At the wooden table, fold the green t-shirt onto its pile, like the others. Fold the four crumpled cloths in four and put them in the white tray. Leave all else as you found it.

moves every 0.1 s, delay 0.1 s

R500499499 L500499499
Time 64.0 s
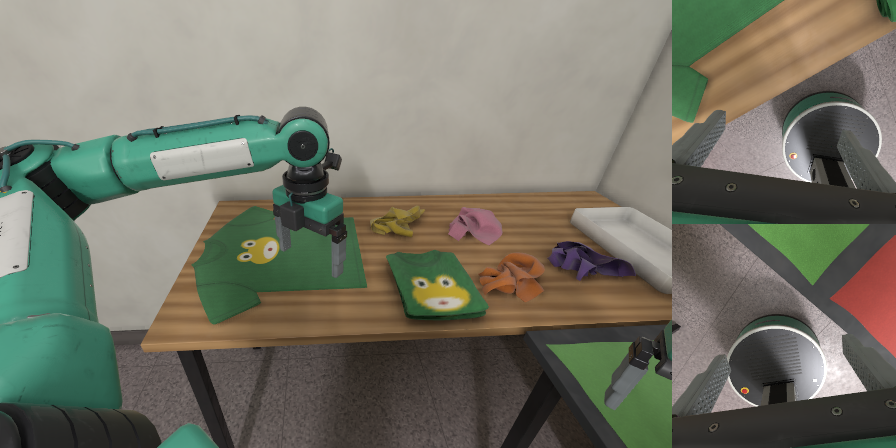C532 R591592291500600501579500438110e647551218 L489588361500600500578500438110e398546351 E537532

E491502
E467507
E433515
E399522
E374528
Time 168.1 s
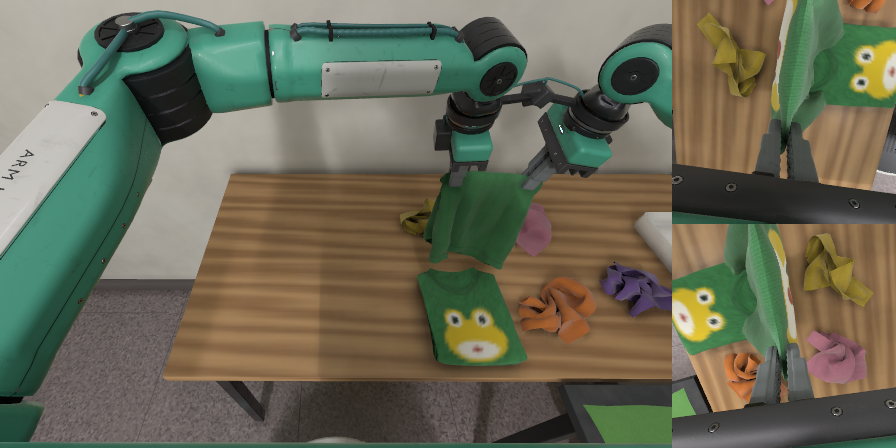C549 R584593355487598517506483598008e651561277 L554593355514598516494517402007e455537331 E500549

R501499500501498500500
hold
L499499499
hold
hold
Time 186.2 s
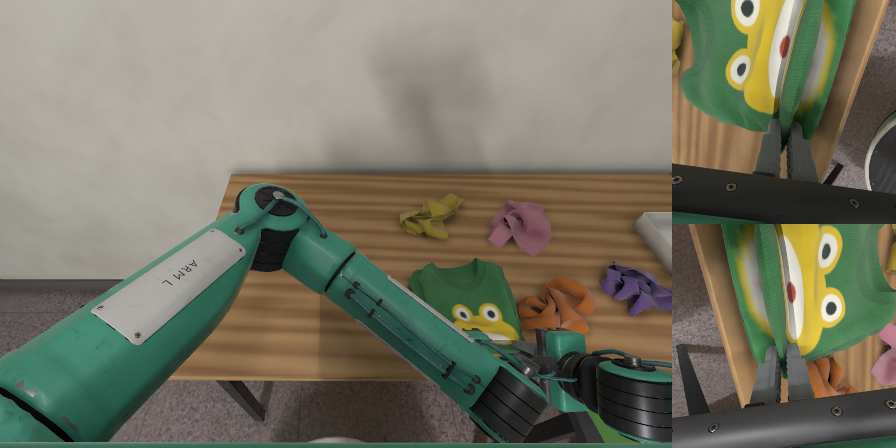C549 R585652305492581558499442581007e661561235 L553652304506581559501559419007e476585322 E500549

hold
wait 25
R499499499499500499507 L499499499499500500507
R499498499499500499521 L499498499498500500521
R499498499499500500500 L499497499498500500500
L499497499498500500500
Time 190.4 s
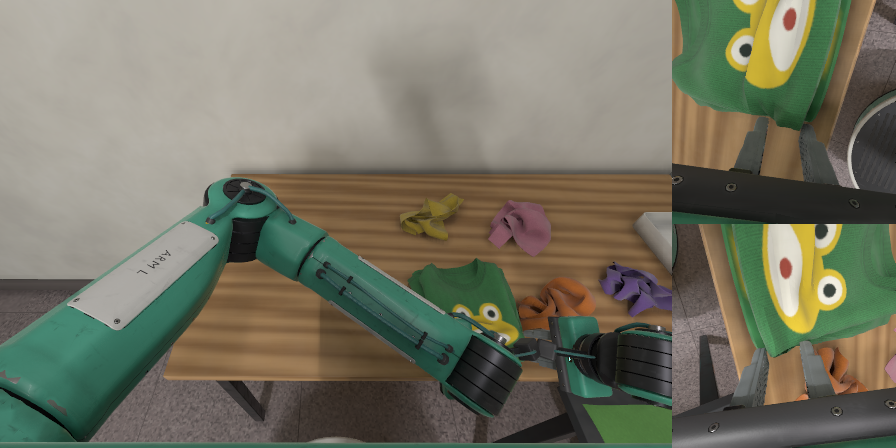C549 R592649305489589544499456590031e661554230 L547649304510589544501544410031e461585328 E500549

R517492498492500500503 L483491498492500500503e480496506
R515491499492500500500 L482491498492500500500e479495506
R514489499492501499500 L482490498492499500504
R512488500493502499500 L480488501493498500500
R511486501495504499500 L478486503494496500506
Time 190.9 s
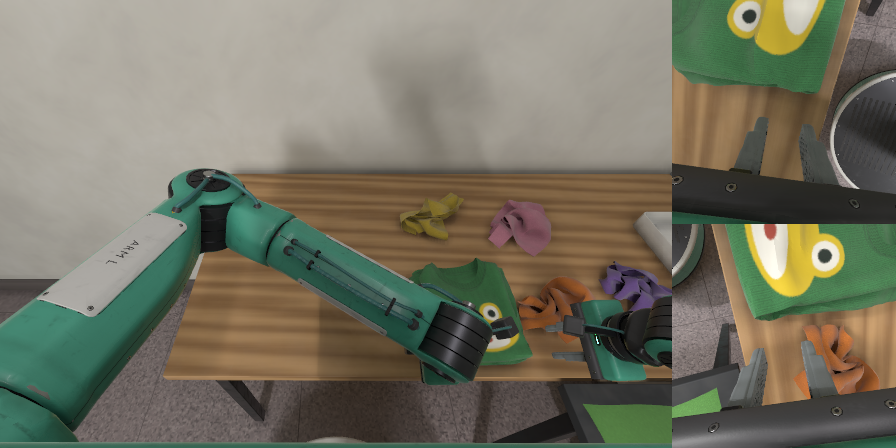C549 R601644305490595530500469595034e661550225 L538644304510595531502531405032e450583331 E500549

R510484504495506499500 L476484506495495501500
R509482507495506499503 L475482509495495501500
R509480509495506499500 L473480512495495501500
R509479510495506499500 L472479514495494501500
R509477512495506499500 L471478516495494501500
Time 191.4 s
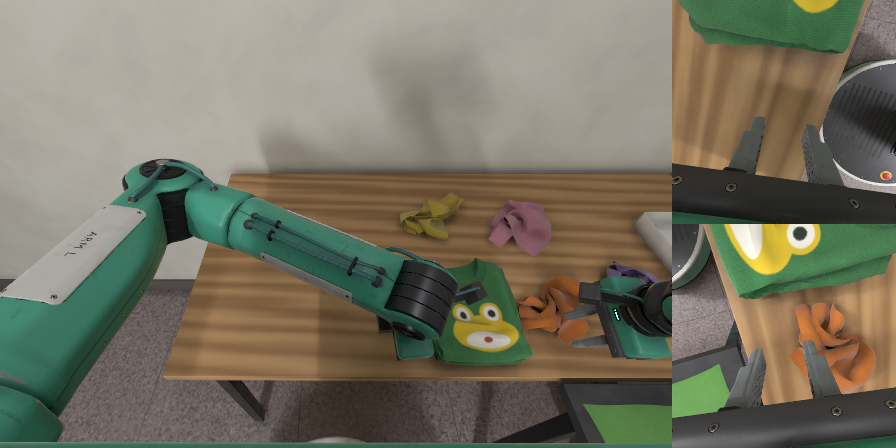C549 R606635308494597522509478597037e661550225 L525635309507597522510522403037e434579333 E500549

R509476513495506499503 L471477518495495501503
R509476514495506499500 L471477518495495501500
R508477513495506499500 L471477518495495501500
R507477513495506499500 L472477519495495501500
R506478513495506499500 L474478518495495501503
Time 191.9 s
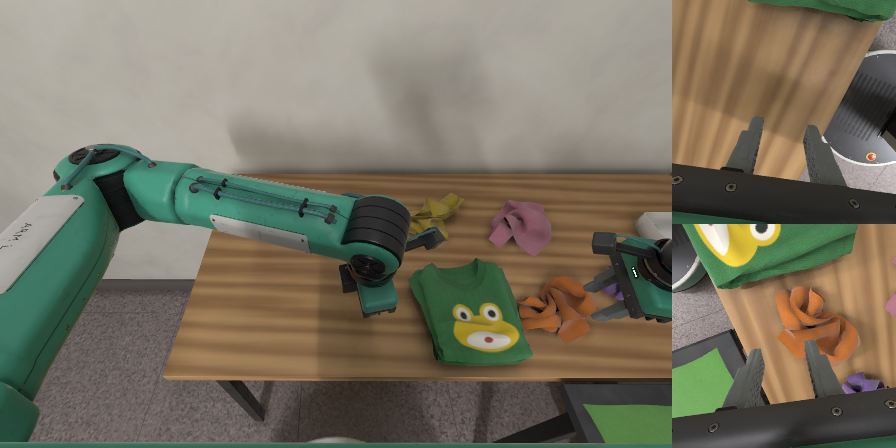C549 R612623315497599514520487597040e661553230 L511623319503599514518513403040e417573332 E500549

R505480512495506499500 L476480517495495501500
R505482511495506499504 L478482515495494501500e479488496
R504485510496506499500 L482485513496494501500
R503487508496506499500 L485487511496495500500
R501491505495506499500 L489491507495495500500
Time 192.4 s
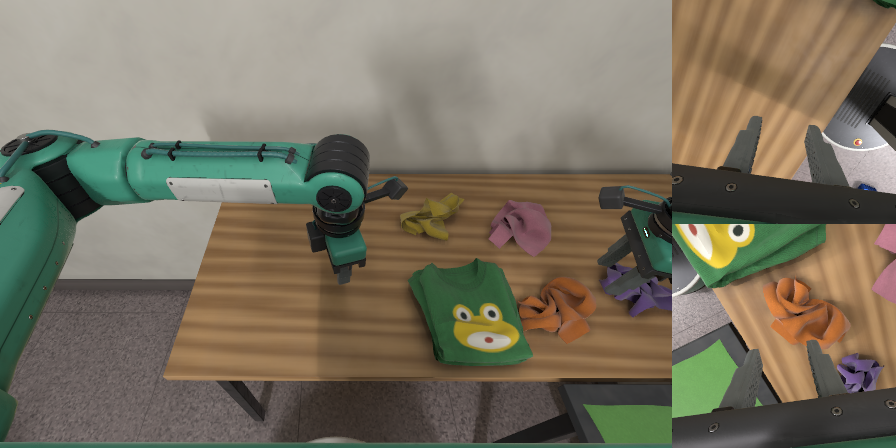C549 R615614321499600505530495595044e661558238 L500614327501600505528505404043e406568330 E500549

R500494503495505499500 L493494504495495501503
R500496501497503499500 L497497502
hold
L499499498500500500500
hold
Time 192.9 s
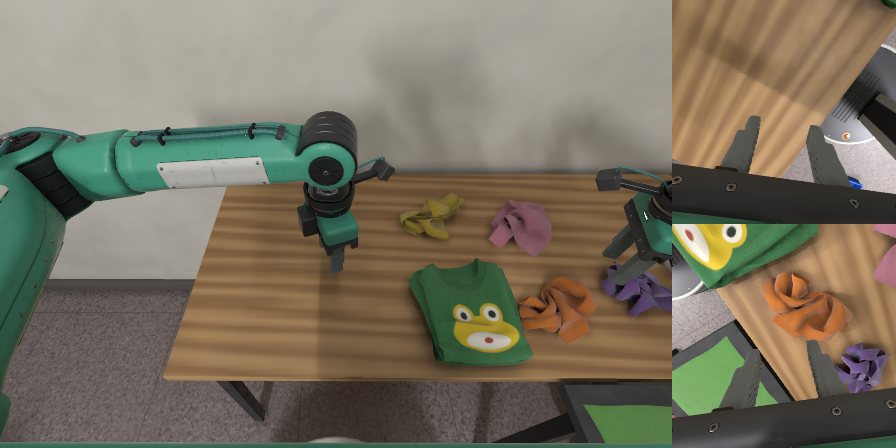C549 R615612323500600500536500593044e661560242 L498612329500600500533500405046e405567329 E500549

hold
hold
hold
L503504501501503497497
L507509502501506494494
L513517505501508493500
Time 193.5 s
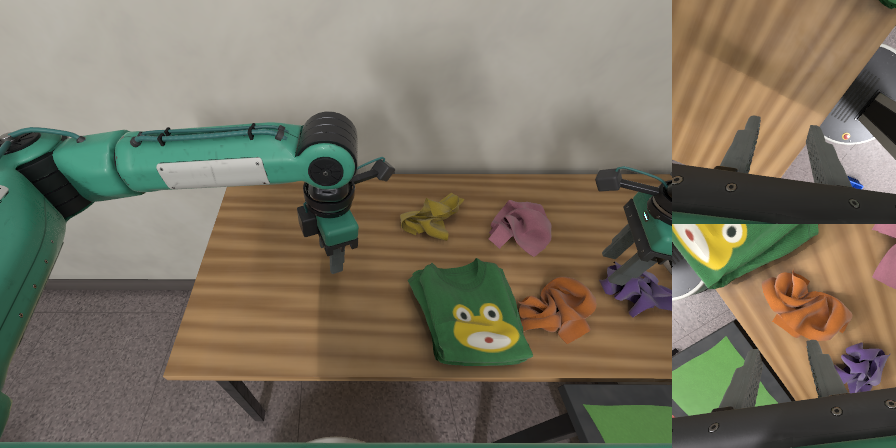C549 R615612323500600500536500593044e661560242 L499613330503600500530500405040e405569329 E500549

L519523507501508493500
L526530509502508493500
L529534510502508492495
L531537510502508492500
L532539511502508492500
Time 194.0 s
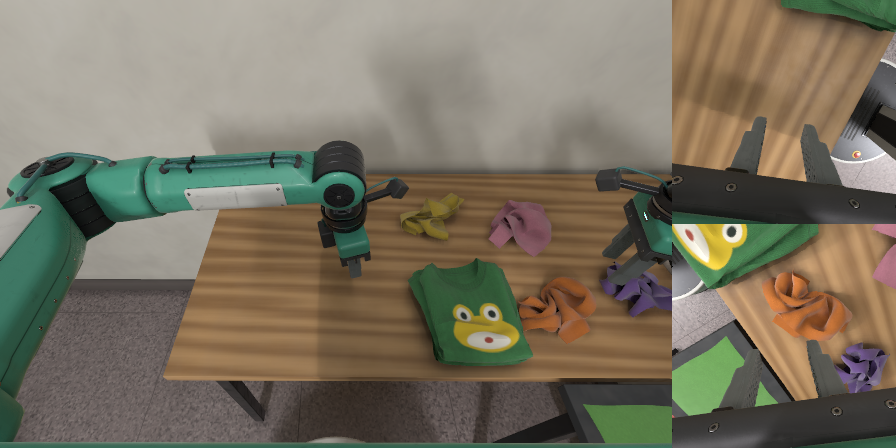C549 R615612323500600500536500593044e661560242 L511628334516599501516498401035e411581329 E500549

L532538511502508492500e520524498
L529537510502508493495e519521498
L525532508502508493500e515521496
L521528505502507493500e512520495
L517524503501504495500e511515496
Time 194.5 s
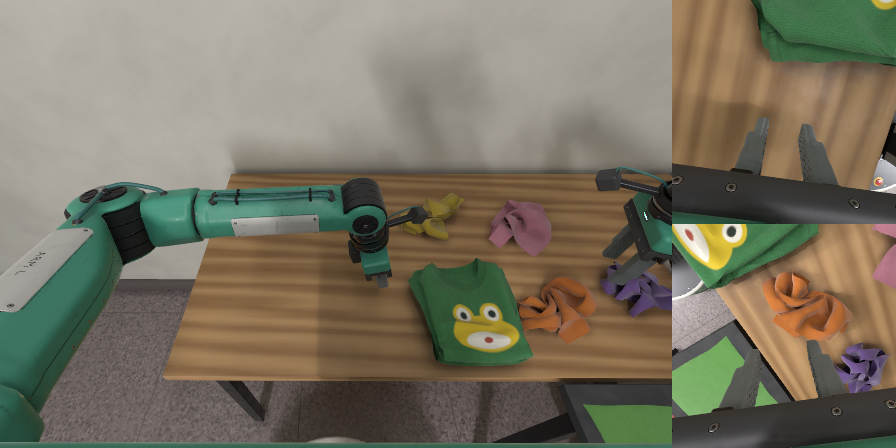C549 R615612323500600500536500593044e661560242 L527647339528596499501499400030e420592327 E500549

L513522502
L511520502
R499499499 L509517502
L509513501
L509508500
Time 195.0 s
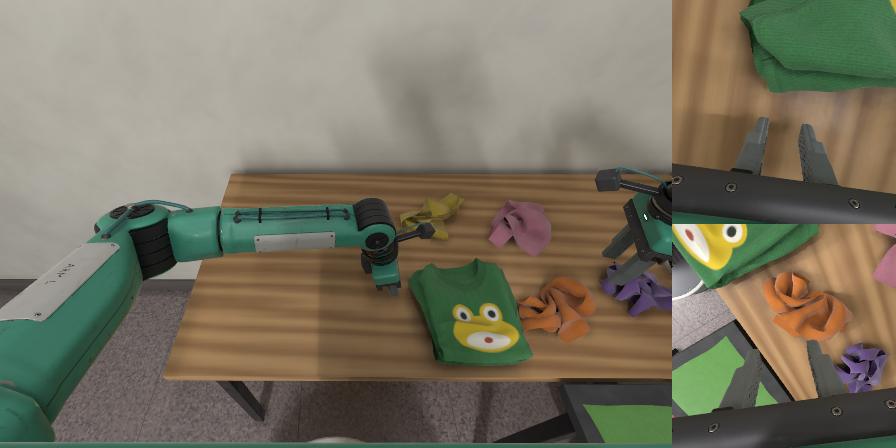C549 R615612323500600500536500593044e661560242 L534658341530595499498499400030e426598326 E500549

L510504499
L510501499
R499499499 L510499499
L510498499
L509498499
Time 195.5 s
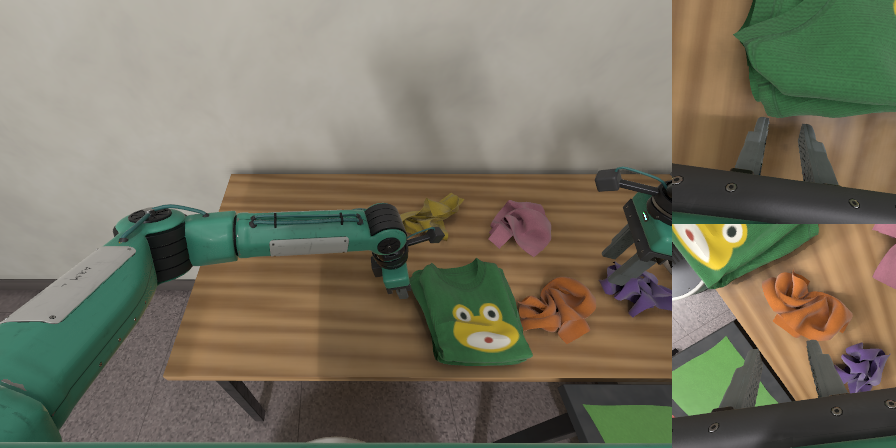C549 R615612323500600500536500593044e661560242 L540660341531595499498499400030e432599326 E500549

L508498499
L507495499
L505493499
L504491500
L504491499
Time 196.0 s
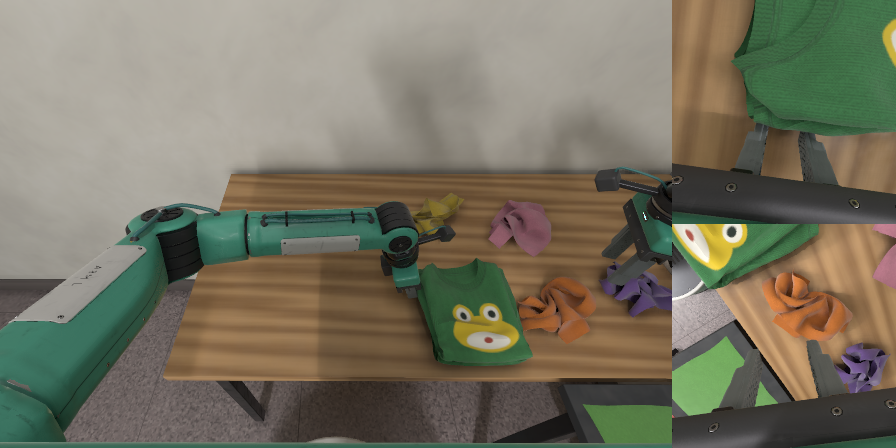C549 R615612323500600500536500593044e661560242 L543658341531595499499500400030e435598326 E500549

L505493499
L506496499
L506498499
L505498499
L504498499
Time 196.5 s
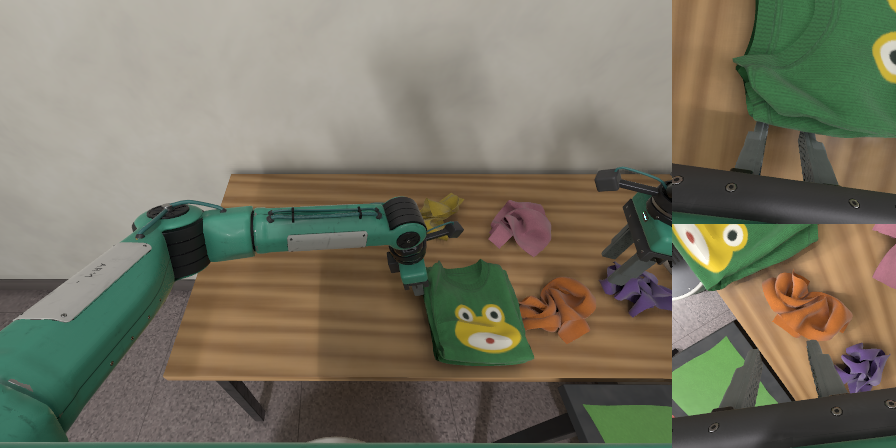C549 R615612323500600500536500593044e661560242 L547656341531595499499500400030e438597326 E500549

L503498499
L499498499
L495497499
L490496499
L487495499
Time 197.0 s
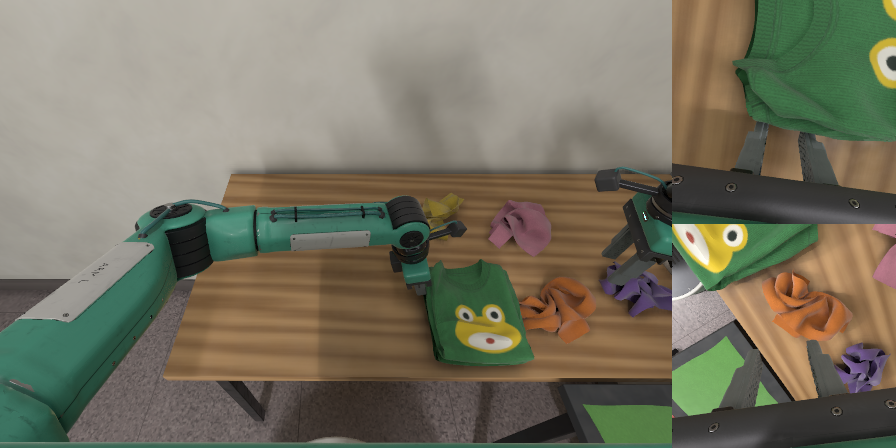C549 R615612323500600500536500593044e661560242 L546655341531595499499500400030e437597327 E500549

L483494500e485495502
L482493500
L482493500
L483493499500500500503
L482489501500499503500
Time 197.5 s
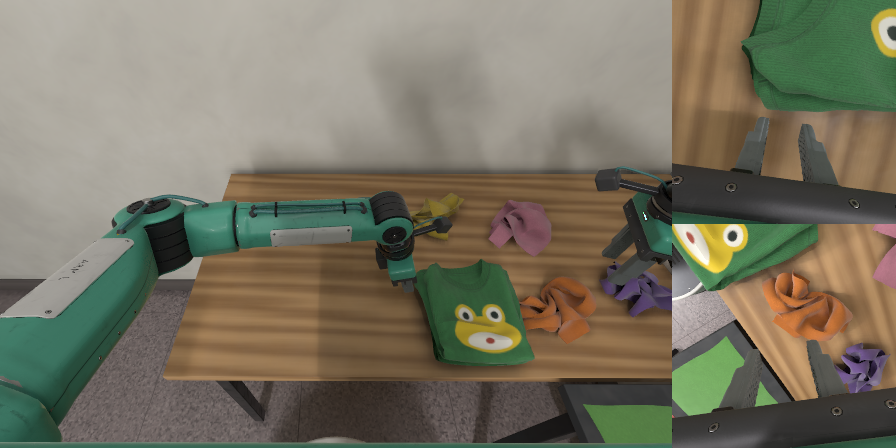C549 R615612323500600500536500593044e661560242 L538652341531595499499500400031e428595327 E500549

L482485502500499505500
L480480505500498507500
L479476507500498507505
L478472510500498507500
L477470510499498507500
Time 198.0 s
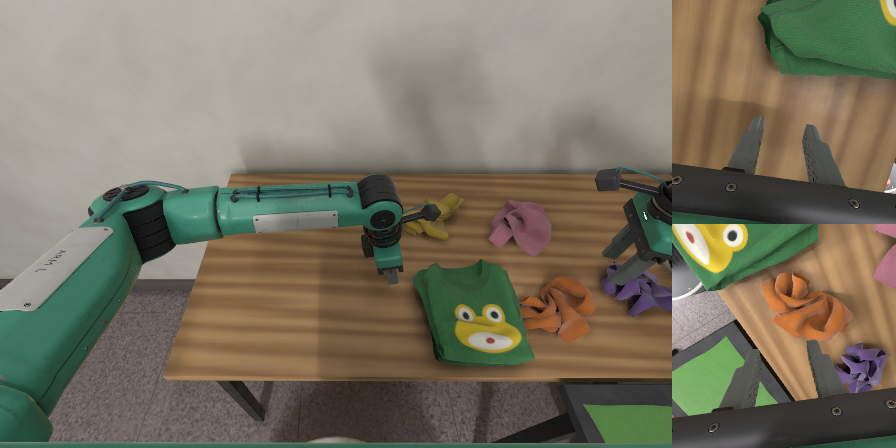C549 R615612323500600500536500593044e661560242 L528643344521598500501500400038e424586330 E500549

L477470510499498508500e495475506
L479470510500498508505e497474506
L482473510500498508500
L484477508499498507500
L488483506499498507500
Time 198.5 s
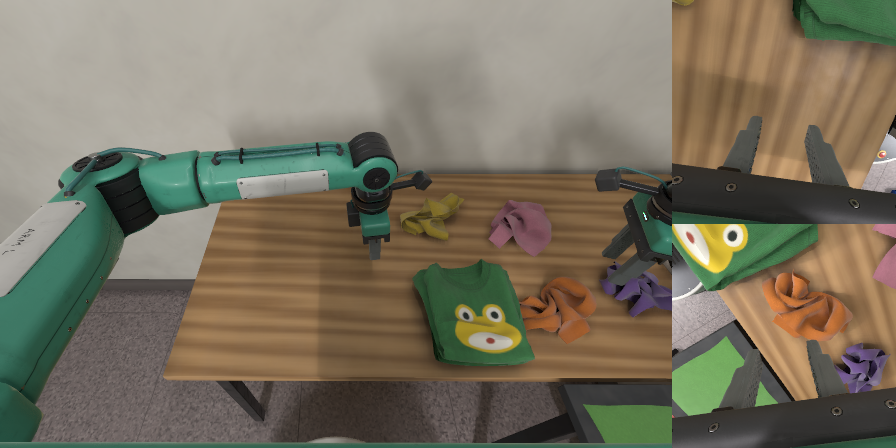C549 R615612323500600500536500593044e661560242 L518628350508600500505500400043e422575332 E500549

L492489504500498507500
L496494501
L499497499500500502503
L499499499
hold
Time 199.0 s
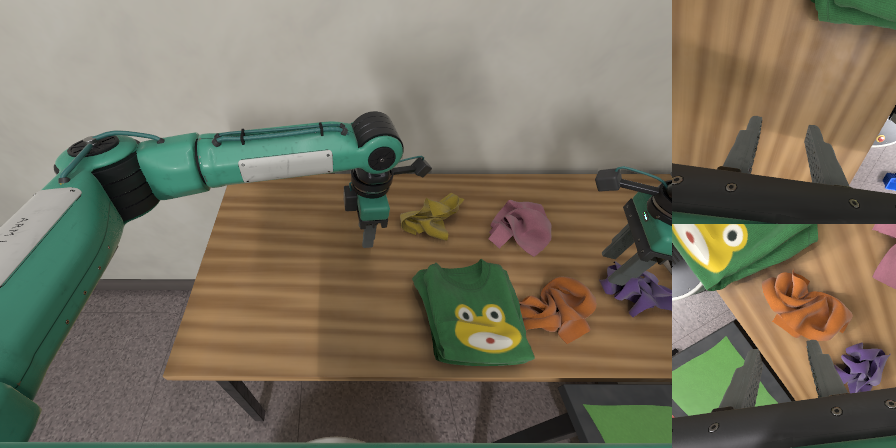C549 R615612323500600500536500593044e661560242 L516624351500600500507500400046e424571333 E500549

hold
hold
R496500500500507500500 L499500499500500497497
R492501501500514499500 L499500498501501494500
R486502502500517499500e499505513 L500501497501501492500
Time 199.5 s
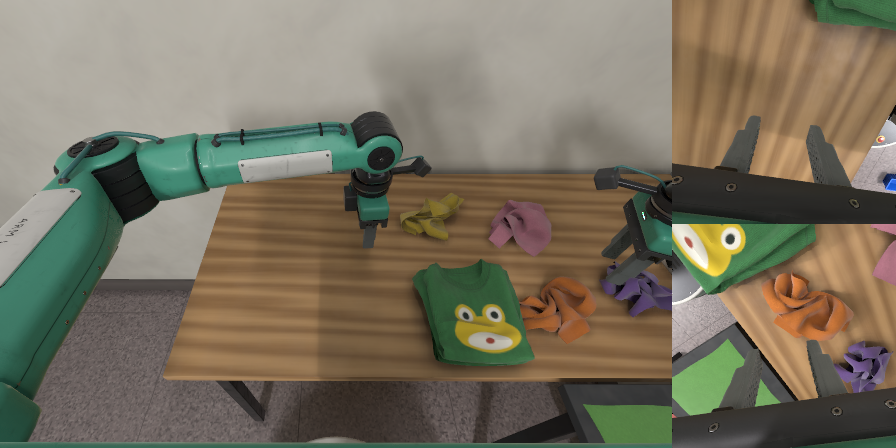C549 R614613323500600500545500589044e661561243 L515625351504600500507500400043e422573333 E500549

R480503504500516500500e498505517 L501502497500501492495
R475505506500516500500 L501503496500501493500
R471507507500517500500 L502504496500501493497
R466508508500517500500 L502505496501501492500
R463508509500517500500 L502505495501502492500
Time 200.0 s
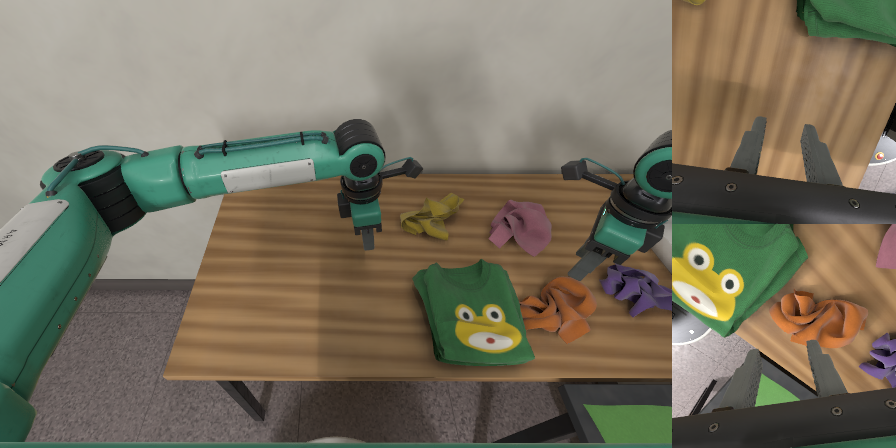C549 R601616327500600500569500572044e659565254 L517627350517599500505500400035e416577331 E500549

R460510509500516499500 L503506494500502493500
R459511510500516499500 L503506494500501493495
R458512511500517500500 L504506494500501493500
R458512511501517500500 L504506494500501493500
R459512510501517500500 L504507494500501492500
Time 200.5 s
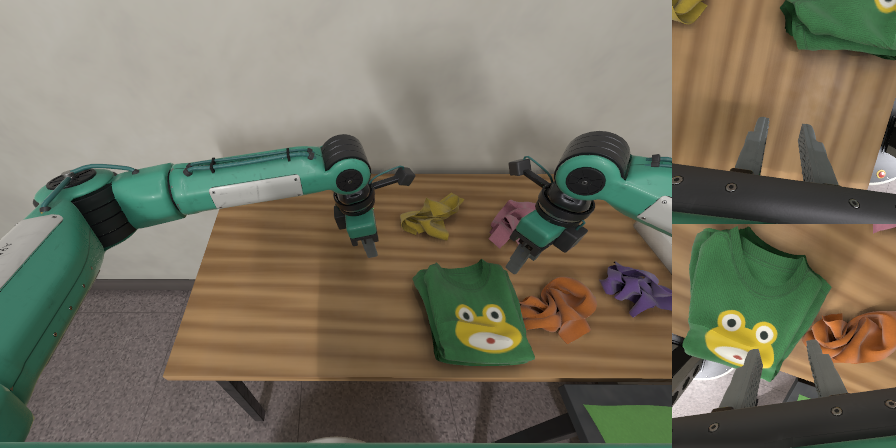C549 R580622333500600499588500548044e651575274 L519630347529596500502499400030e412583328 E500549

R460513510501517500500 L503507493501501492495
R463513510500517500500 L503507494501501493500
R466514509500516500497 L504507495500501493500
R470514508500516500500 L504507495500501492500
R473513507501517500500 L504507495501501492495
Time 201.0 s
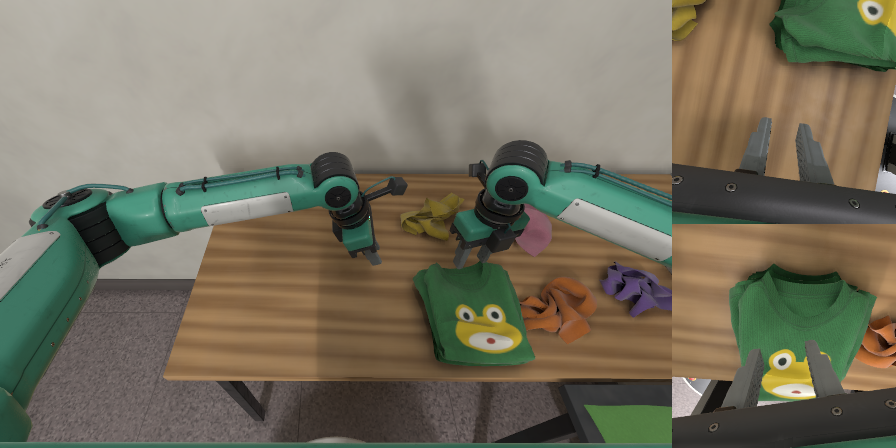C549 R562630338500600499598500519041e639585289 L522635345542591499500499400025e408590324 E500549

R479512506501517500500 L504506496501501493500
R485513504501515500500e488508510 L503506496500501493500
R490514503500509500500 L503506497500501494500
R493514503500504500500 L504506497500501496500
R495515502 L505506498500500497500
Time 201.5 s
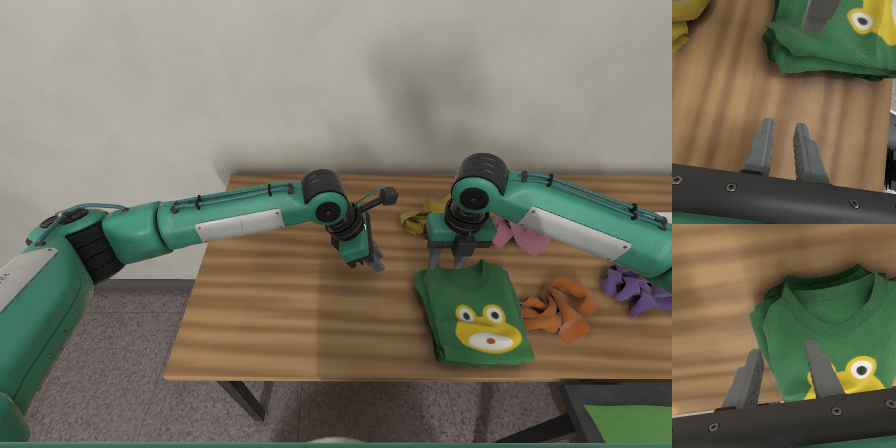C549 R555638342500600499600500498041e634590294 L524638343552586499498500400020e406596321 E500549

R496516502 L505507497500500497500
R496516502 L504507497500500496500
R496516501 L504507498500500496500e500505497
R497515500 L504507498500500497500
R498515500 L504506498501500497500
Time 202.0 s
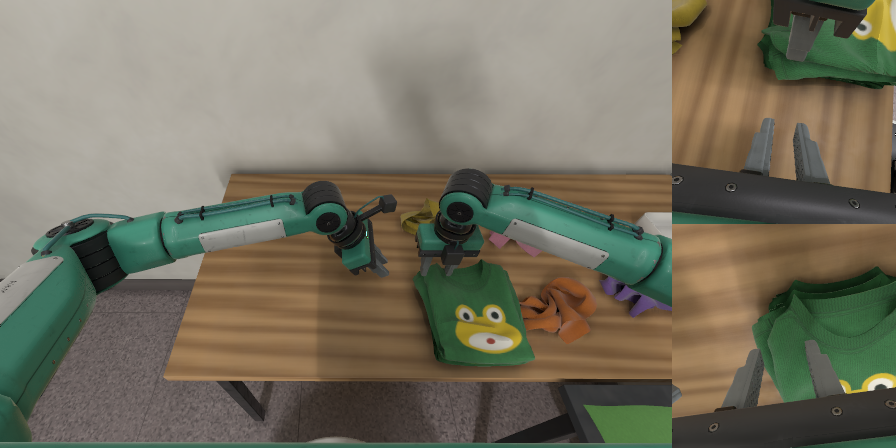C549 R553647343500600499600500498041e632594294 L527643343556583499498500400020e406599320 E500549

R499515499 L504505498501500497500
R499514499 L502504499500500497500
R499511499 L502502498500500496500
R500508499 L501501498500500497500
R500504499 L500500499500500498500
